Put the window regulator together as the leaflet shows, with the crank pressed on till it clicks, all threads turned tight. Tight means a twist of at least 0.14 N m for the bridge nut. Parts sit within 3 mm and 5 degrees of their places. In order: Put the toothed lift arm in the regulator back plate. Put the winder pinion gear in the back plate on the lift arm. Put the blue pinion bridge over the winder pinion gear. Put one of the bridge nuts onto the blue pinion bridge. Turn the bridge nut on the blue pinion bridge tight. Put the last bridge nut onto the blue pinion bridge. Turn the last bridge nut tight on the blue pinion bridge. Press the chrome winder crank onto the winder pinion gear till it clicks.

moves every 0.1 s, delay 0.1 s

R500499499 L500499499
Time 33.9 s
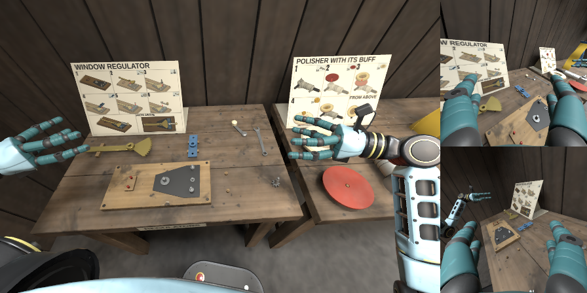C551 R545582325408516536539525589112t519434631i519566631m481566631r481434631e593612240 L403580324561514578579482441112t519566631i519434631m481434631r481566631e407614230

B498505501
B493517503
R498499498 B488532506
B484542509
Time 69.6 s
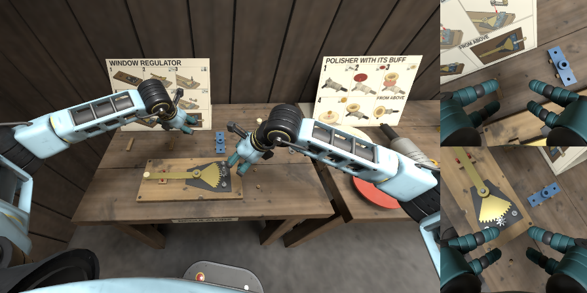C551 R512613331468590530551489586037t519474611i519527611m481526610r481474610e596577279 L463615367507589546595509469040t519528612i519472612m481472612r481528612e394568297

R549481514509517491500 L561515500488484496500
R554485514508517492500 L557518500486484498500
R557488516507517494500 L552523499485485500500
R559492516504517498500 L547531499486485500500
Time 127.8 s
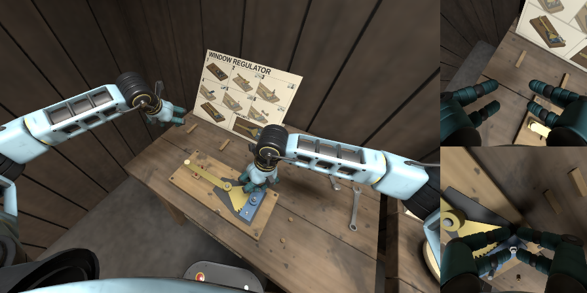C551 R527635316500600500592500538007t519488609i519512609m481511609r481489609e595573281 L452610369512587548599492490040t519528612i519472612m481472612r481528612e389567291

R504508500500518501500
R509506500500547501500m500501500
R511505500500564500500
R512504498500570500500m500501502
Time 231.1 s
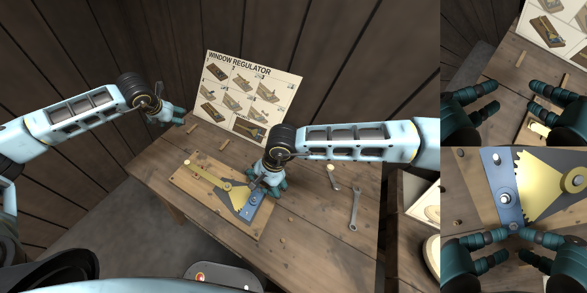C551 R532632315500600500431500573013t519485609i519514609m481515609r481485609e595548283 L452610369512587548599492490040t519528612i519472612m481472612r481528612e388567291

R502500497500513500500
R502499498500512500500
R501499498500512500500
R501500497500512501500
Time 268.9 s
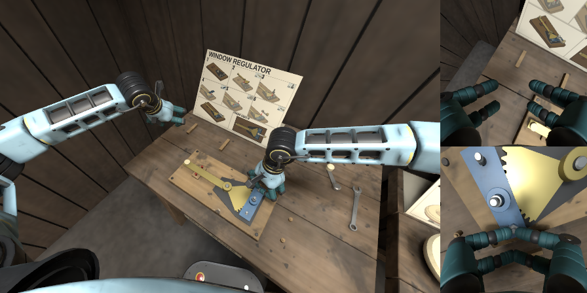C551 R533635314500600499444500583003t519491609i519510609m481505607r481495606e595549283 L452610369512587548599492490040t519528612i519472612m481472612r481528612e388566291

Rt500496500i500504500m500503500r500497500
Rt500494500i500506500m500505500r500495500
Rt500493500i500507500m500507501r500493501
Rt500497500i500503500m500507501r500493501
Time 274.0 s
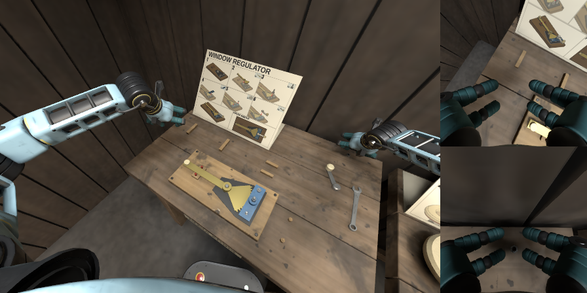C551 R632638361530582548585500447023t519480609i519519609m481520609r481480609e613561264 L452610369512587548599492490040t519528612i519472612m481472612r481528612e388566291

R500515499
hold
R500503499
hold
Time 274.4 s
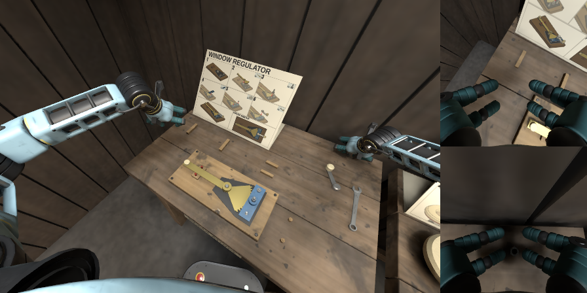C551 R632644361529583548585500448023t519480609i519519609m481520609r481480609e612564265 L452610369512587548599492490040t519528612i519472612m481472612r481528612e388566291

R499500499
hold
Rt500505500i500495500m500495500r500505500
hold
Rt500505500i500495500m500495500
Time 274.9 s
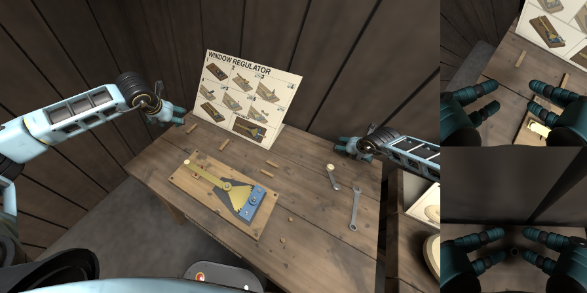C551 R632644361529583548585500448021t519481609i519519609m481519609r481481609e612564265 L452610369512587548599492490040t519528612i519472612m481472612r481528612e388566291

Rt500505500i500495500m500495500r500505500
Rt500505500i500495500m500495500r500505500
Rt500505500i500495500m500495500
Rt500505500i500495500m500495500r500505500
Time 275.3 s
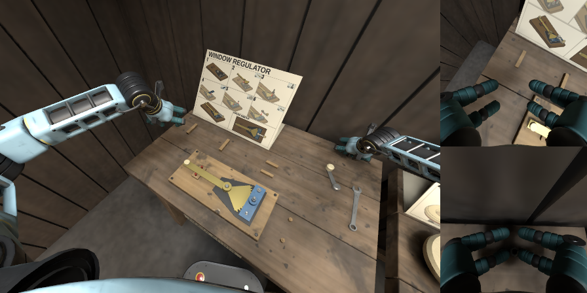C551 R632644361529583548585500448008t519488609i519513609m481513609r481487609e612564265 L452610369512587548599492490040t519528612i519472612m481472612r481528612e388566291

Rt500505500i500495500m500495500r500505500
Rt500505500i500495500m500501500r500500501
Rt500501499i500499499m500499499r500501499
Rt500501498i500497497m500496497r500504497
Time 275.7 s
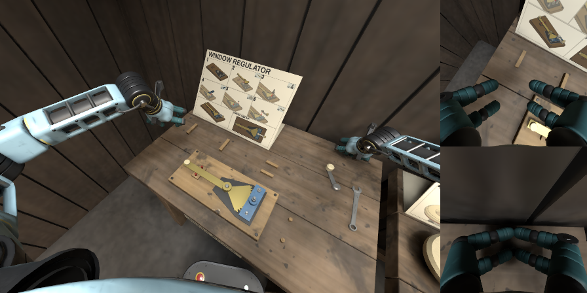C551 R632644361529583548585500448000t519494610i519507610m481510609r481490609e612564266 L452610369512587548599492490040t519528612i519472612m481472612r481528612e388566291

Rt500502498i500497497m500495498r500504498
Rt500502499i500497498
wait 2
R499487498500501500500m500496498e502492499
R495473496500504501500e505486496
R484460490499509502500e508478490
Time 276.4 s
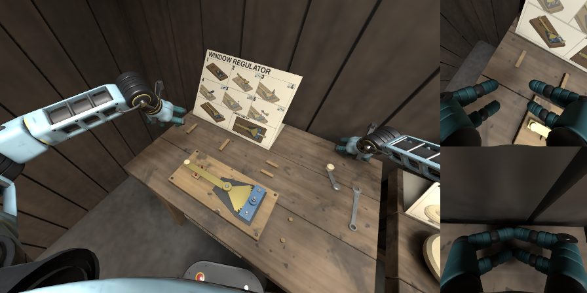C551 R632642361529583548585500447000t519494609i519507609m481509609r481490609e613562264 L452610369512587548599492490040t519528612i519472612m481472612r481528612e388566291

R470456481497514503500
R458460474497517504500
R451467469497519504500
R447475467497519503500t500501499i500498499
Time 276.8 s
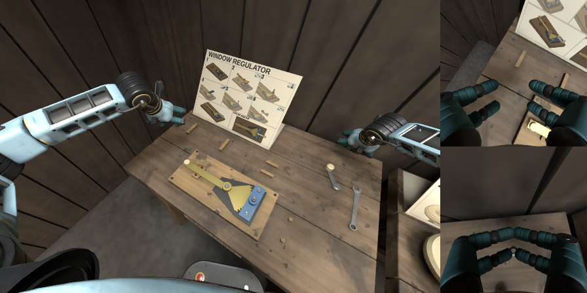C551 R621628354533585541575502434000t519494609i519507609m481509610r481490610e616555260 L452610369512587548599492490040t519528612i519472612m481472612r481528612e388566291

R444480466497518503500
R443484465497518502500
R443486465497518502500
R442489464497517501500e489492518
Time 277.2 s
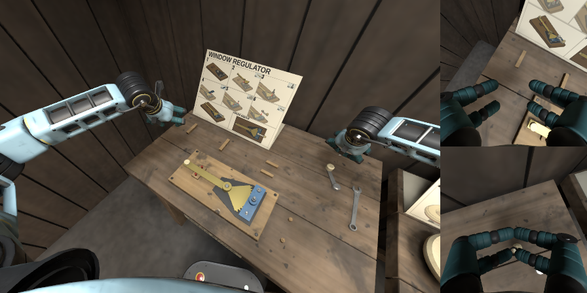C551 R604622343538587532561503421000t519494609i519507609m481509610r481490610e616553259 L452610369512587548599492490040t519528612i519472612m481472612r481528612e388566291

R442491464497517501500e485492523
R442493464497517500500t500501499
R442495464498517500500
R441496463498517499500i500499499
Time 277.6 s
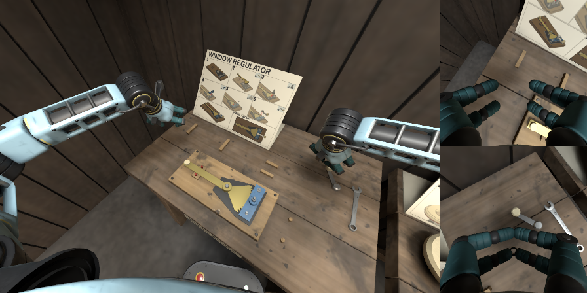C551 R584618331543588522543501410000t519494609i519507609m481509610r481490610e612550266 L452610369512587548599492490040t519528612i519472612m481472612r481528612e388567291

R441498463498517499500
R442499463499517499500e467501534
R441500463499516499500e460493535
R441502463499516498500e453484535
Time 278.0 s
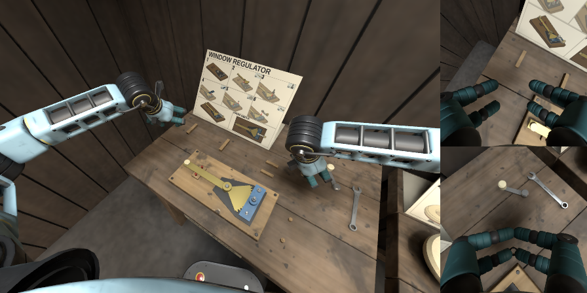C551 R561618316548587511522500402000t519494608i519507609m481509610r481490610e600550279 L452610369512587548599492490040t519528612i519472612m481472612r481528612e388566291

R442504463499517497500e445483534
R442506464499518497500e442485530
R443508464500518497500i500498499e436490526
R445512464500518496500e438500521
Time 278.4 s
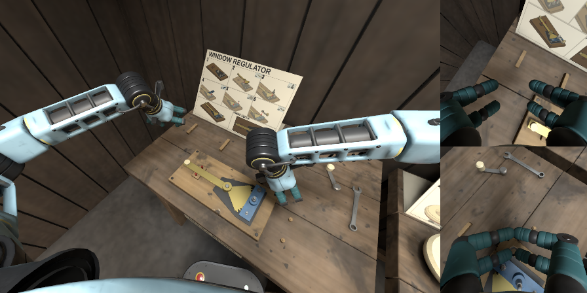C551 R544619305552586502505500400000t519494608i519507609m481509610r481490610e585545288 L452610369512587548599492490040t519528612i519472612m481472612r481528612e389566291

R449516467500517496500e444510516
R460520474500513497500
R473520482500509499500
R486514489500505500500
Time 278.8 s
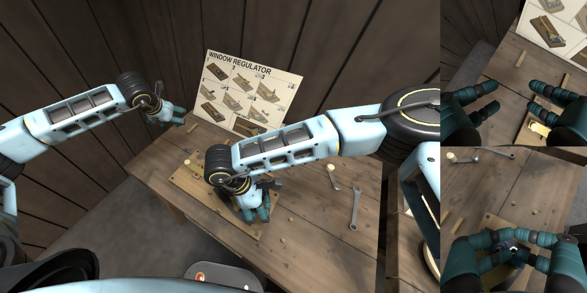C551 R526624294556582492485500401000t519494608i519507609m481509610r481490610e565547295 L452610369512587548599492490040t519528612i519472612m481472612r481528612e389566291

hold
R499502497
hold
hold
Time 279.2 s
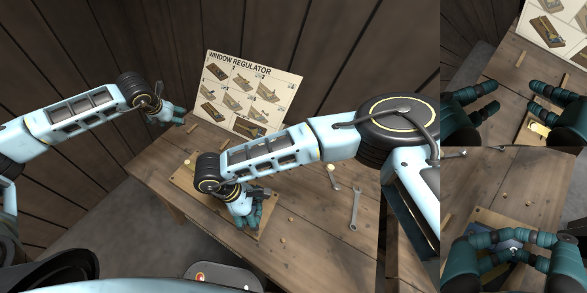C551 R522628291556582489480500402000t519494608i519507609m481509610r481490610e561550295 L452610369512587548599492490040t519528612i519472612m481472612r481528612e389566291

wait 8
R502500499
hold
hold
hold
hold
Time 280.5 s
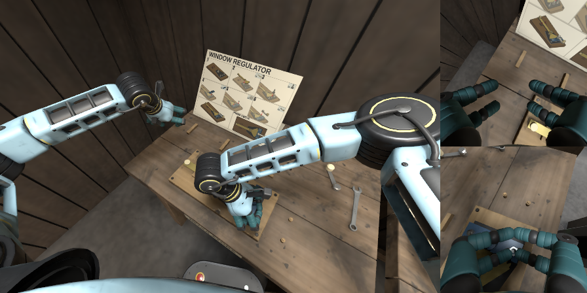C551 R523628292556582489480500402000t519494608i519507609m481509610r481490610e561550295 L452610369512587548599492490040t519528612i519472612m481472612r481528612e389566291

R501501500501501503500i500499499
R501502501501502506500
R501503501501502507500t500500499
R501504500500502506500
R500506500
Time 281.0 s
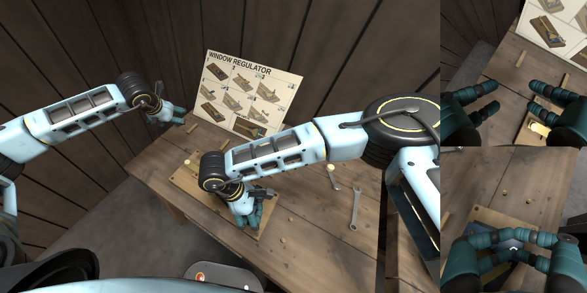C551 R523628292551585489479500402000t519494608i519507609m481509610r481490610e564550295 L452610369512587548599492490040t519528612i519472613m481472612r481528612e389566291

R500507499t500501500
R500507499i500498499
R501507499
R501505499
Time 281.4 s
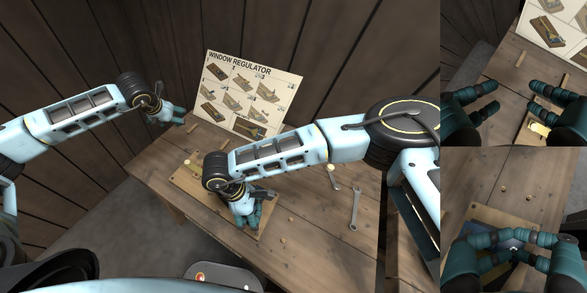C551 R522631292549587488478499402000t519494608i519507608m481509610r481490609e565551295 L452610369512587548599492490040t519528612i519472612m481472612r481528612e389566291

R501499499
hold
hold
hold
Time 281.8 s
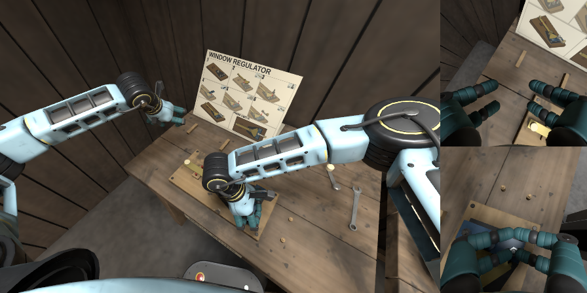C551 R522631292548587488478499402000t519494609i519507608m481510610r481490609e565551295 L452610369512587548599492490040t519528612i519472612m481472612r481528612e389567291

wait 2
Rr500503498
Rt500498500i500502500m500499499r500500499
Rt500492500i500507500m500504499r500496499
Rt500490500i500510500m500507499r500493499
Rr500493500
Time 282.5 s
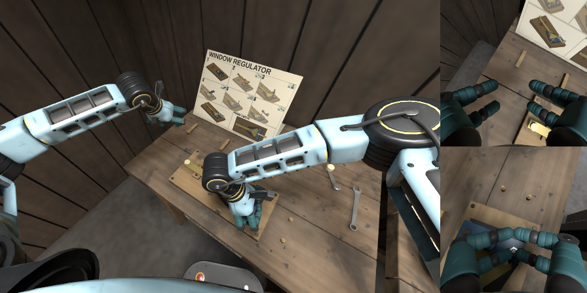C551 R522631292549587488478499402001t519491609i519509608m481510609r481490609e565551295 L452610369512587548599492490040t519528612i519472612m481472612r481528612e389566291

Rm500505500
hold
hold
R501500499
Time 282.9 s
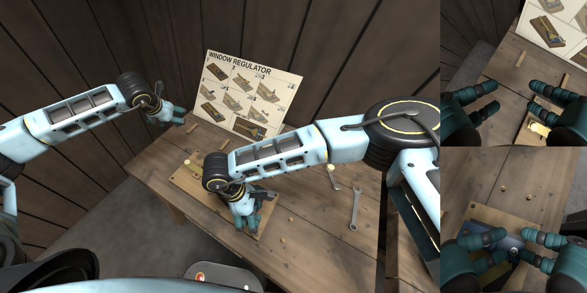C551 R522631292549587488478499402018t519483609i519517609m481517609r481483609e565551295 L452610369512587548599492490040t519528612i519472612m481472612r481528612e389566291

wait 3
R501499499
R501496499
R501493499
R500491499
R500491499
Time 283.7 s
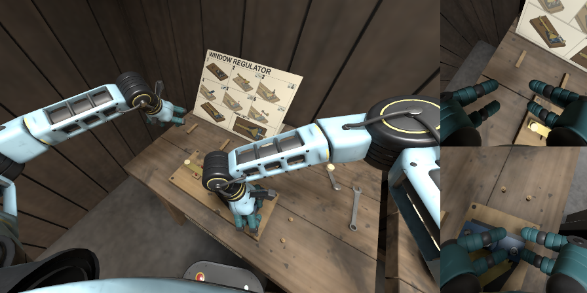C551 R522629292548587488478499402018t519483609i519517609m481517609r481483609e566550295 L452610369512587548599492490040t519528612i519472612m481472612r481528612e389566291

R501494499
hold
hold
hold
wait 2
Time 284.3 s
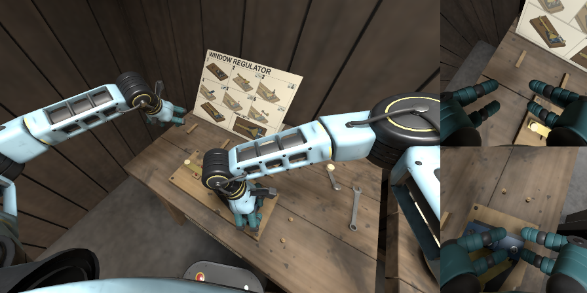C551 R522628292549587488478499403018t519483609i519517609m481517609r481483609e566550295 L452610369512587548599492490040t519528612i519472612m481472612r481528612e389566291

hold
R500499499497493503500t500505500i500496500m500495500r500505500
R500499499494485506500
R501498498490476509500i500496500m500495500r500505500
R501499497487469511500t500501500i500499500m500499499r500501499
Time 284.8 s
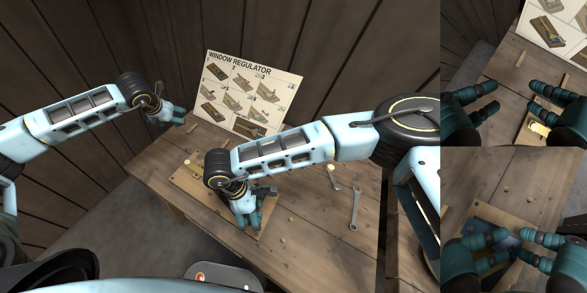C551 R522628292546588489489494401011t519487609i519514608m481513609r481487609e567550295 L452610369512587548599492490040t519528612i519472612m481472612r481528612e389566291

R500499497486464512500t500502499i500496499m500496498r500504498
R499499497486462513500t500501500i500499500m500499499r500501499
R499499497487461513500t500502499i500497498m500496498r500504498
R500500497488460513500t500500501i500500501m500500501r500499501
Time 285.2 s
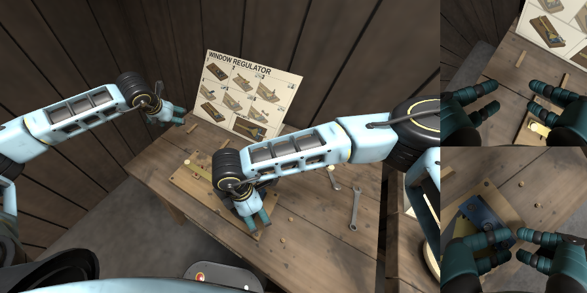C551 R522627292536593492533479408006t519489608i519512608m481511608r481489608e572550294 L452610369512587548599492490040t519528612i519472612m481472612r481528612e389566291

R500501496489460512500m500501501
R499501497490460512500t500499501
R499501497491459511500m500501501r500499501
R499501497492459511500
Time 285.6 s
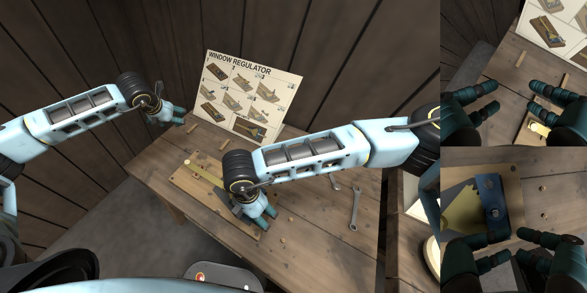C551 R521628291526597494576476439007t519489609i519512609m481511608r481489609e579551292 L452610369512587548599492490040t519528612i519472612m481472612r481528612e389566291

R499502496494458511500
R499503496495458511500
R500504496496458511500
R500505497497458511500
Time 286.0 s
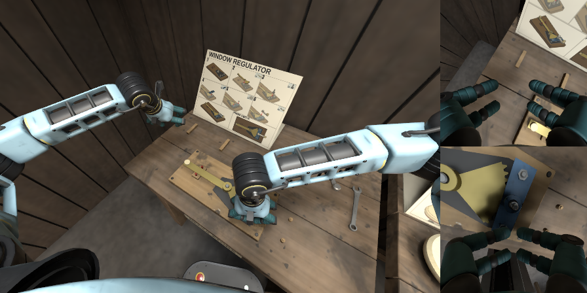C551 R520629290513599498599487493007t519489609i519512609m481511609r481488609e586552289 L452610369512587548599492490040t519528612i519472612m481472612r481528612e389566291

R500506497498459510500e516501492
R499507497499462509500e514502493
R499508498500469507500e509502495
R500510498501478505500
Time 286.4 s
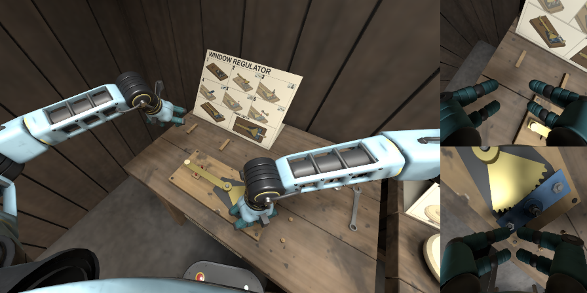C551 R519631289504600499594497535007t519489609i519512609m481511609r481488609e589552287 L452610369512587548599492490040t519528612i519472612m481472612r481528612e388567291

R500511499501488503500
R500512498501499502500
R497509498500523501500
R494505497500547500500
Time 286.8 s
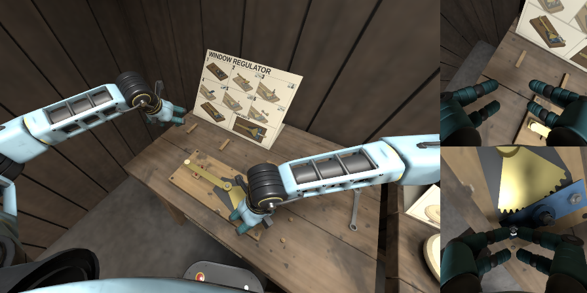C551 R519635289500600501589500546007t519489609i519512609m481511609r481488609e591554286 L452610369512587548599492490040t519528612i519472613m481472612r481528612e389566291

R491502498500564500500
R490502499500570500500
R490501502500572500500i500499500e491512504
R490501504500572501500t500502500i500498500e492512503
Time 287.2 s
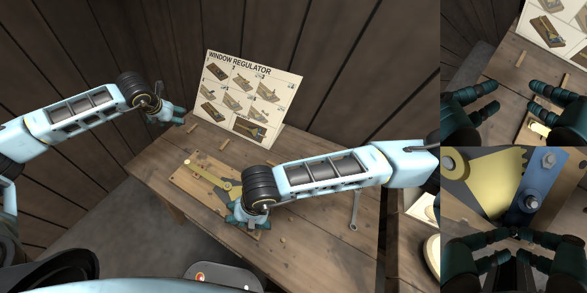C551 R516636289500600501597500474009t519487609i519513609m481511609r481488609e589558287 L452610369512587548599492490040t519528612i519472612m481472612r481528612e389566291

R492501506500572501500e493511502
R494501507500572501500i500497500e495511501
R496500509500572500500t500502499
R498499509500568500500
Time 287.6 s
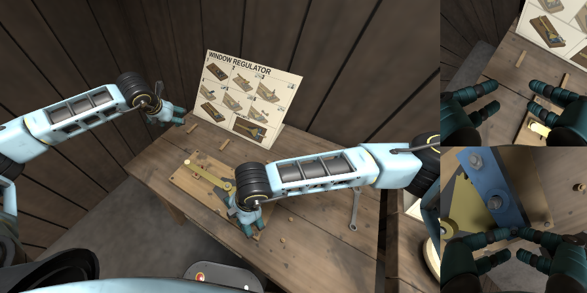C551 R513636292500600501542501409009t519488610i519513610m481511609r481488609e587562288 L452610369512587548599492490040t519528612i519472612m481472612r481528612e389566291

R499495506500548501500i500496499
R500492502500521501500t500503498
R501492496500483500500i500496498
R502495492500454500500i500496498
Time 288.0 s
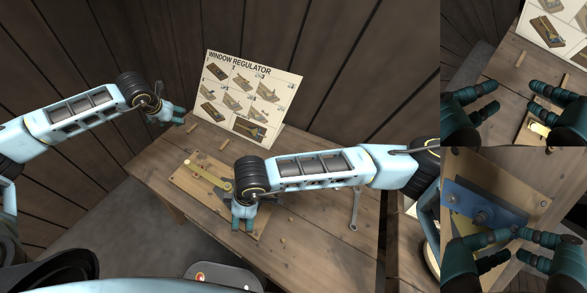C551 R512634294500600500494500400005t519489609i519511610m481511609r481488609e587564288 L452610369512587548599492490040t519528612i519472612m481472612r481528612e388566291

R503498489500436500500t500499500i500500499
R505500489500431500500t500498501i500502500
R508500490500429500500e503487499
R510500492500429500500
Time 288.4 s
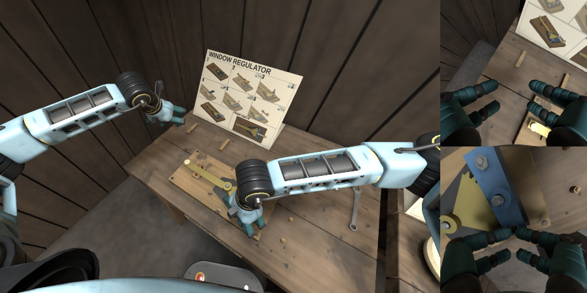C551 R513633290500600500563500423005t519489609i519510609m481511609r481488609e588562288 L452610369512587548599492490040t519528612i519472612m481472612r481528612e389566291

R511499494500429500500
R511499496500430500500
R511499499501429500500
R511500501500433500500
